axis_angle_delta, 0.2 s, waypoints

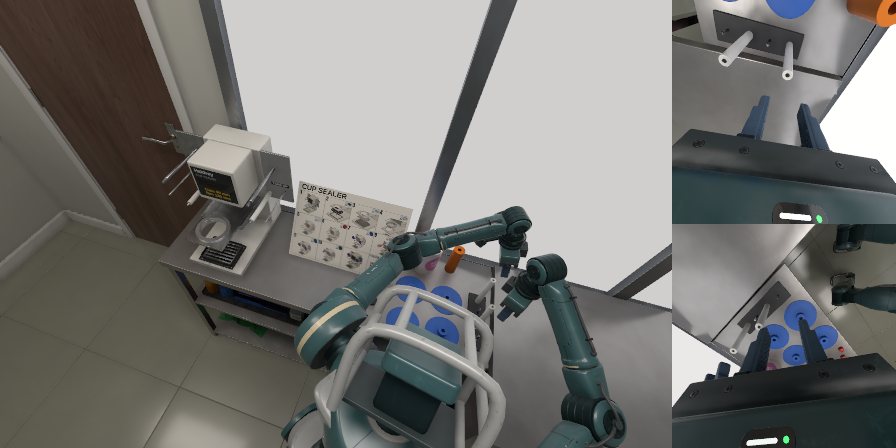R 479 -2 254, 0 0 -100, -100 -8 0, 38. L 625 89 220, 14 -20 -97, 83 56 0, 38. Base. Camera -145 -30 1077, 40 50 -76, 80 -60 3

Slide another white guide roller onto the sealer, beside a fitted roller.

right position: 0.0 0.0 0.0
left position: 0.1 0.0 -6.1; rotation: 0.23 0.97 -0.07 0.1
base: 0.0 0.0 0.0
